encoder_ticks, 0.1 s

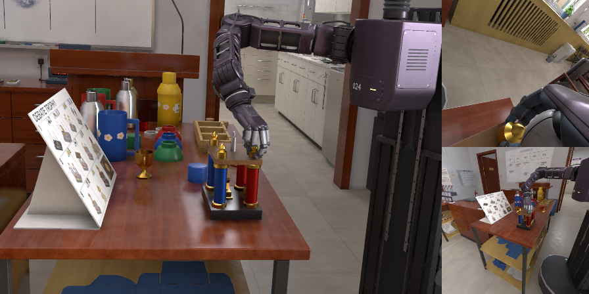R joints 98 38 -118 106 124 -42 -60, 414 -40 929, 0 -1 -100, -27 96 -1, 18, tips 12 24 104, 20 54 105, 4 55 105, -8 34 53, -17 33 48. Torso joints 681. Base. Camera 1051 1065 1245, -43 -87 -23, -90 43 5
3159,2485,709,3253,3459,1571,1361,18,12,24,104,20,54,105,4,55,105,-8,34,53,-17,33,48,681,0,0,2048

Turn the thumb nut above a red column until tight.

3244,2483,587,3338,3340,1758,1647,3,15,42,97,19,46,102,5,44,101,-8,34,51,-17,33,46,683,0,0,2048
